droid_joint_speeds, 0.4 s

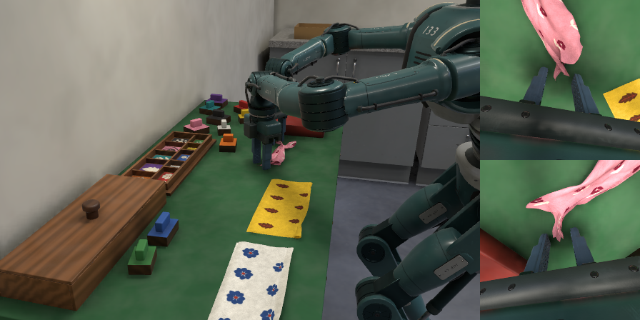R joints 83 23 -96 87 -96 80 -86, 485 -72 13, 0 1 -100, 49 87 1, 33. L joints 79 28 -89 88 80 -85 -76, 492 108 15, 0 0 -100, -69 73 0, 38. Torso joints 312. Base. Camera 275 1178 490, 23 -89 -40, -97 -25 0

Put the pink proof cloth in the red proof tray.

[0.00, 0.00, 0.00, 0.00, 0.00, 0.00, 0.00, 0.73, 0.00, 0.00, 0.00, 0.00, 0.00, 0.00, 0.00, 0.66, 0.000, 0.000, 0.000, 0.000]
